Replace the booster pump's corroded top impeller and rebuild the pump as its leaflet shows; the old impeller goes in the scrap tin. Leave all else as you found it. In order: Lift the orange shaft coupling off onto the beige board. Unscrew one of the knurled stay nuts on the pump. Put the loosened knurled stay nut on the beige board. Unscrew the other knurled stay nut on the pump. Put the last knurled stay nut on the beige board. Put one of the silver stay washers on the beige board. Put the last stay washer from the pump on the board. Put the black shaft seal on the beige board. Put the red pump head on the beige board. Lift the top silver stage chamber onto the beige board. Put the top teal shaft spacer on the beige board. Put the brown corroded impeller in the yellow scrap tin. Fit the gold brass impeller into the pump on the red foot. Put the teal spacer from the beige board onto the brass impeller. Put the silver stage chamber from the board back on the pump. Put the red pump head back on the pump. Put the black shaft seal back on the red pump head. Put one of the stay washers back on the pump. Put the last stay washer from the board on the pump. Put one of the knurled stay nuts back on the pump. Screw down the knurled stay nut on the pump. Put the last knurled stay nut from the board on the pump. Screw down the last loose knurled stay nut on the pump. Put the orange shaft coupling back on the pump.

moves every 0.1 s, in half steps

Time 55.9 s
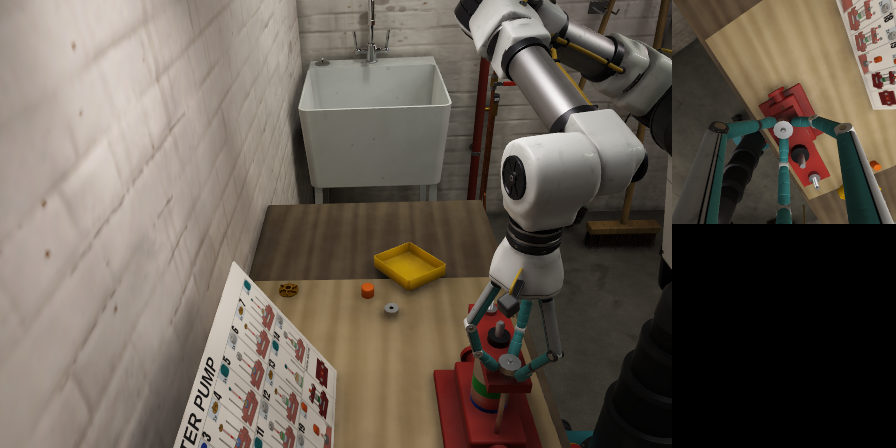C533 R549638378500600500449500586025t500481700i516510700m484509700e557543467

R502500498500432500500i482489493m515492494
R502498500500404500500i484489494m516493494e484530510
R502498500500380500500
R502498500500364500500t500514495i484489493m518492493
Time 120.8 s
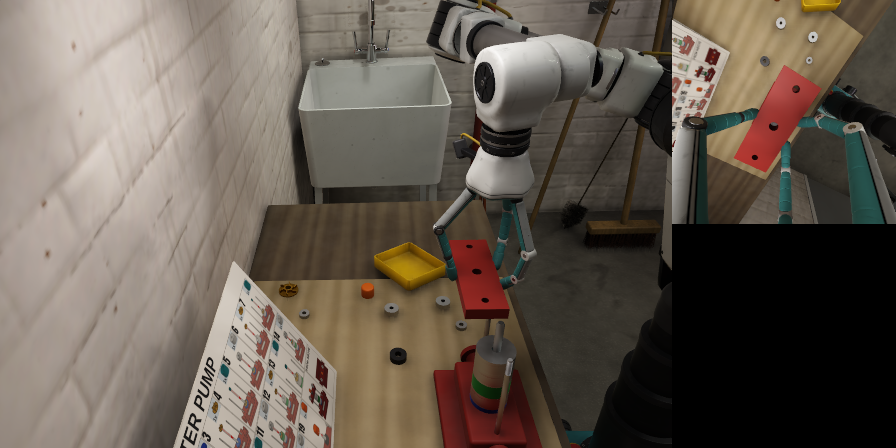C533 R546622410501600500600499497055t500451699i521516698m479516698e552558501

R421468603e523508587
R416476598e521510572
R409490591e517520561
R404504584e513524549
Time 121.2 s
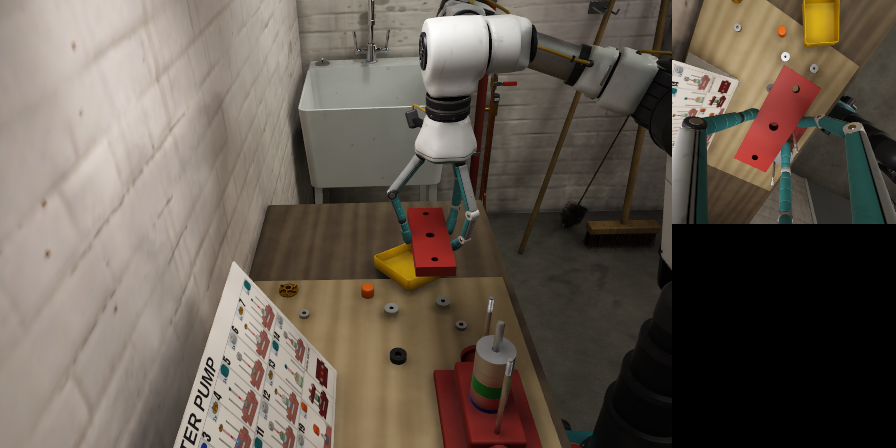C533 R533619426501600499600499497055t500451699i521516698m479516698e555561515

R401520575e508534540
R400534569e504536529
R404552560e499542520
R409568548e494546509
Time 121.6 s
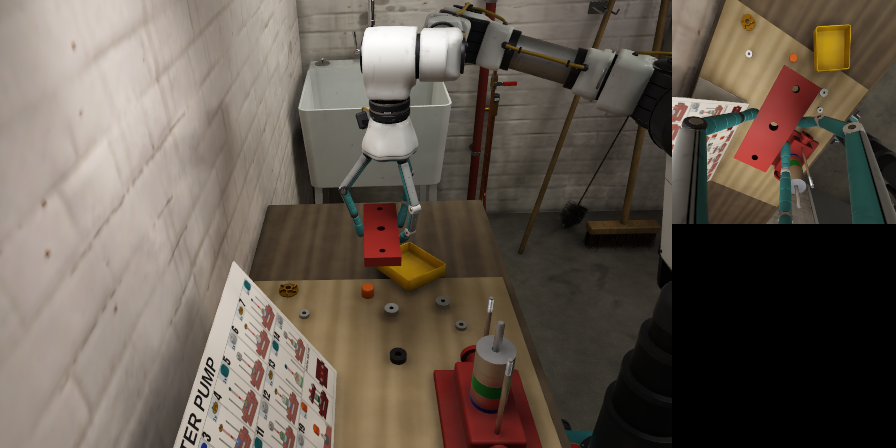C533 R512625441501600500600499497055t500451699i521516698m479516698e556567520

R419584538e493556507
R429596529e490556498
R442606521e490560496
R453612515e492562497
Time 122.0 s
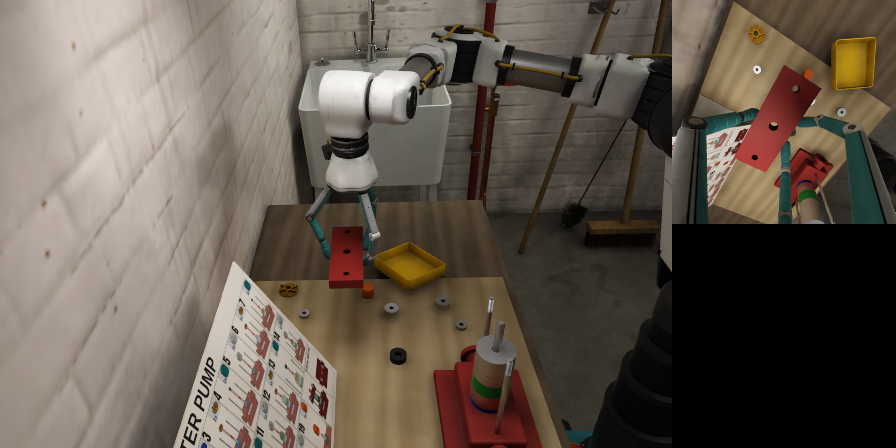C533 R498643448502600500600498497055t500451699i520516698m479516698e554577520

R466618509e493564495
R473622504e495566493
R482622501e497564491
R492620499e499564492
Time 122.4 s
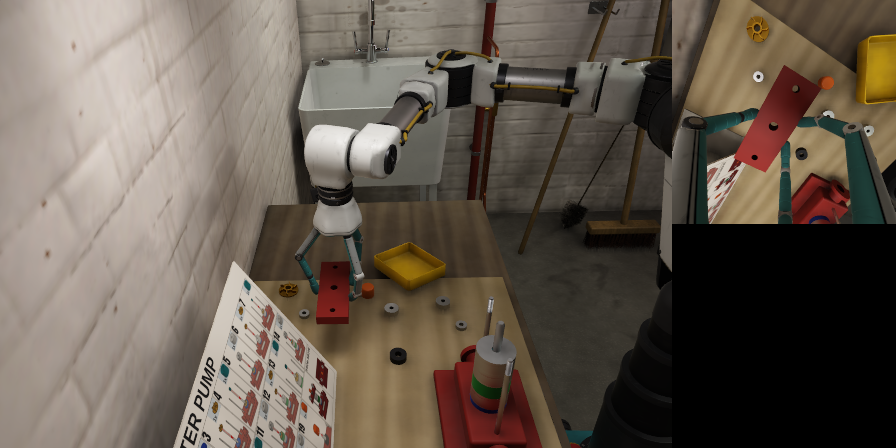C533 R492666449501600500600499497055t500451699i520516698m478515698e553589518

R498606498e501558494
R500588498e501548494
R502558498e501534496
R502534498e502522498
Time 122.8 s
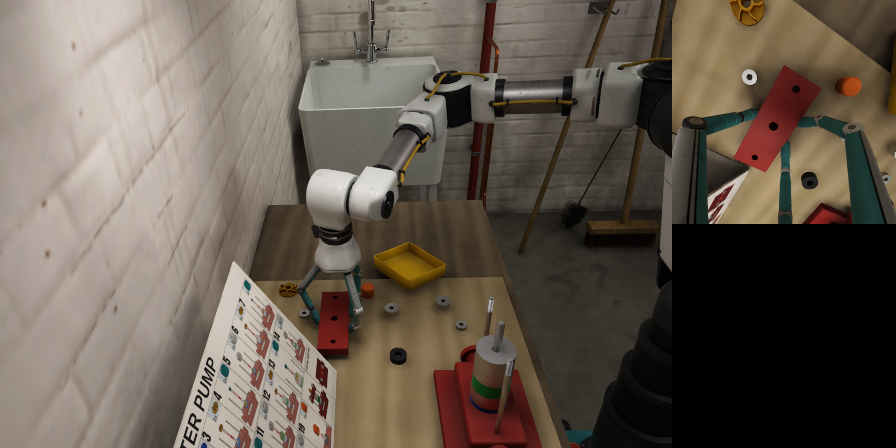C533 R491685450501600500600499497055t500451699i520516698m478515698e553598517

R505512497e502510500
Re500504500
hold
hold
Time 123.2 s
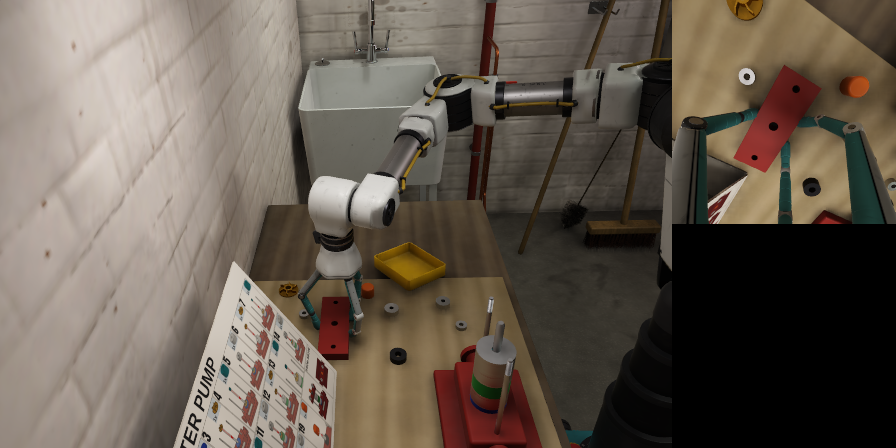C533 R492687449501600500600499497055t500451699i520516698m479515697e553599517

R502492498
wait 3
R502498498t500522497i498493499m502493499
R502500498t500504500i500498500m500498500
Rt500499500i501500500m499500500
Rt500498500i502499500m498499500
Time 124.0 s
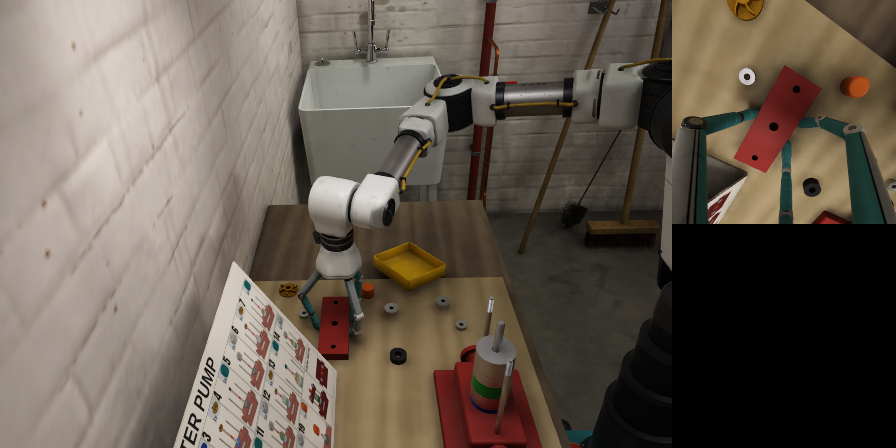C533 R492687449500600500600500497057t500450699i520517698m479517698e553599517

Rt500498500i503500500m497500500
Rt500498500i503500500m497500500
R502498498t500493500i512504501m488504501
R502494498t500489500i523510501m477510501
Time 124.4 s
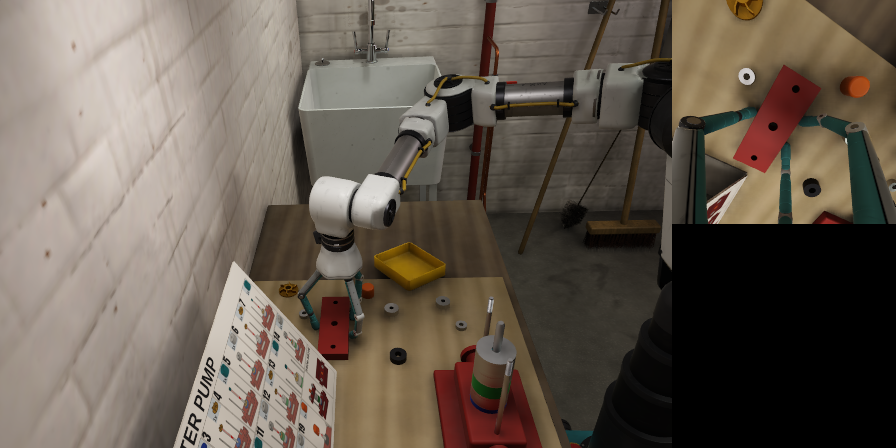C533 R492687449500600500600500497066t500445699i525519698m473518698e553600517

R502480498i522509501
R502460498t500497501m488506501
R502430498t500502501
R504406499t500504500
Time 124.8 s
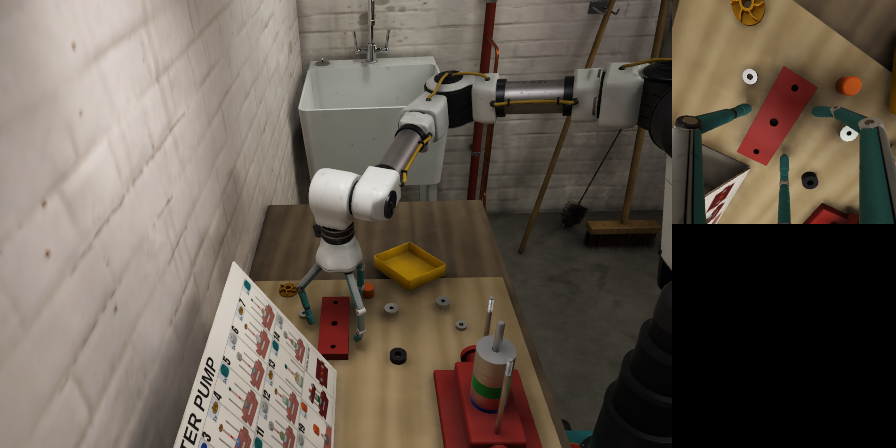C533 R492682449500600500600500497101t500438700i547527699m453528700e553597518

R509382497t500505500e500442510
R513372496t500504500e501434508
R519366493t500504500e505432509
R528368490e505436507
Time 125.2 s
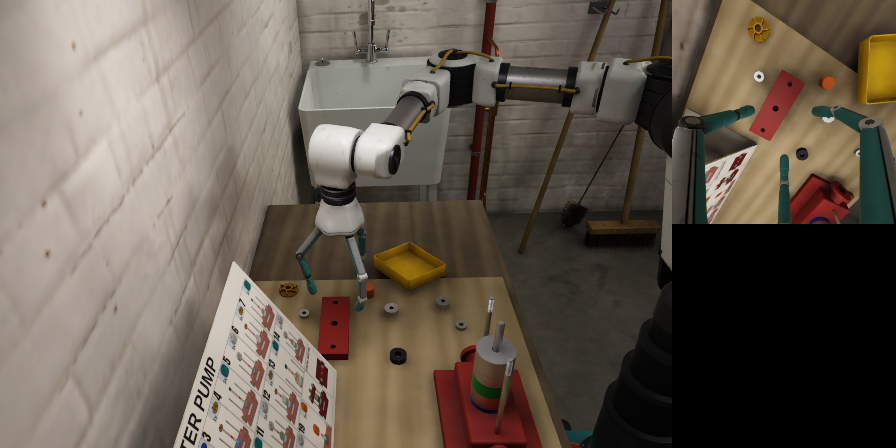C533 R493660449500600500600500497098t500444700i547527699m453528700e553586519

R537370486e507440507
R545374483e507442505
R554376476e508440501
R565382472e510438502
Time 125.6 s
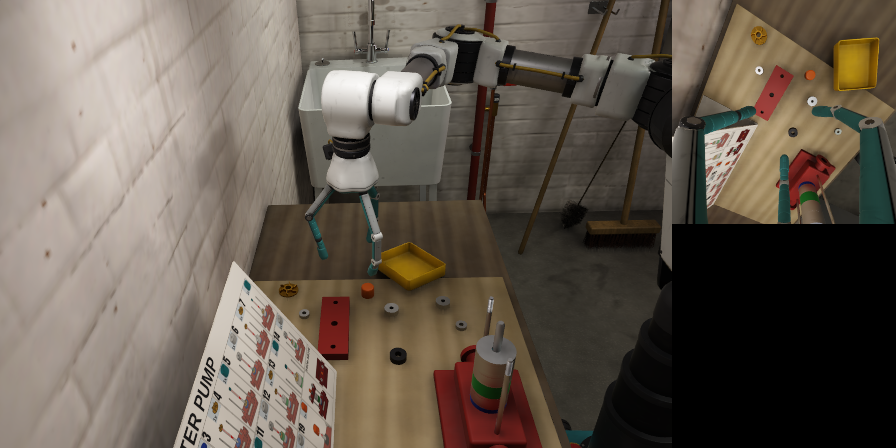C533 R500638447499600500600501497097t500445699i547527699m453528700e554575521

R575392463
R582404454
R590418443
R593428434
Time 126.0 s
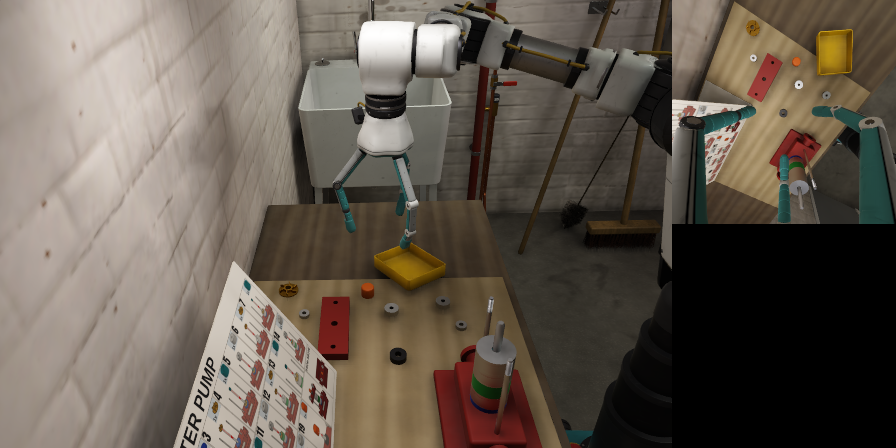C533 R514621439499600500600501497097t500445699i547527699m453528700e556565519

R597444424e499456467
R597460414
R594478405
R591494399
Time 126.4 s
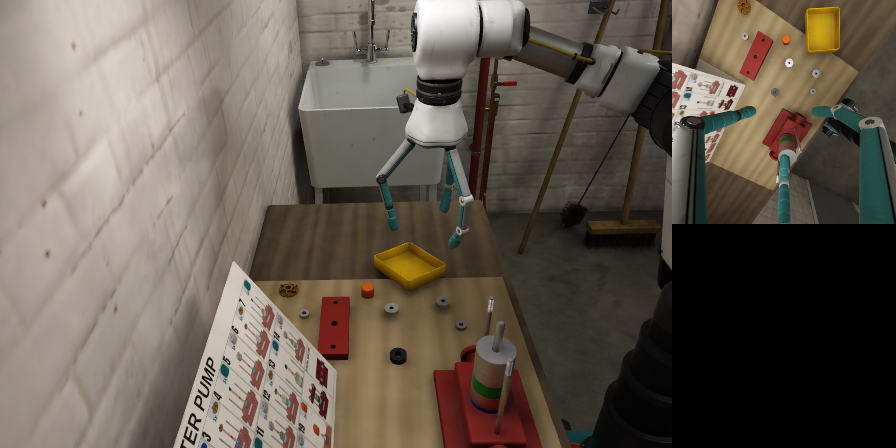C533 R531613425499600500600501497097t500445699i547527699m453528700e555558511

R583510396
R576524392e482490420
R566540391e483498418
R555554393
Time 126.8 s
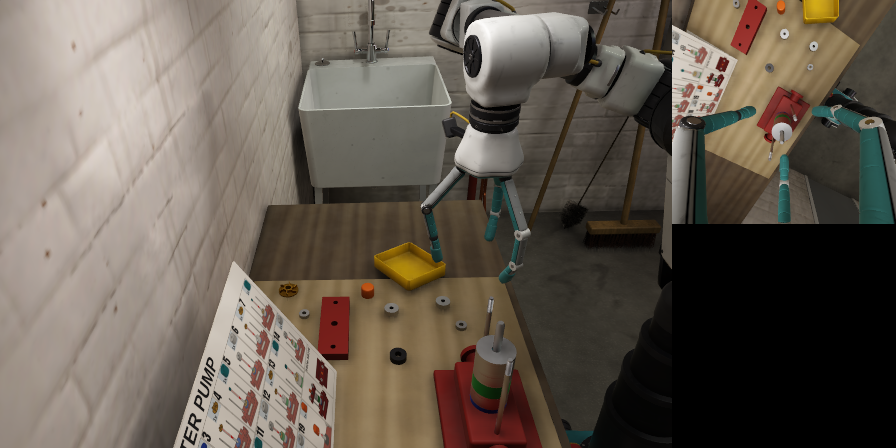C533 R544616407500600500600500497097t500445699i547527699m453528700e552555497

R540570411
R526580435
R514594464
R506602485e485554492
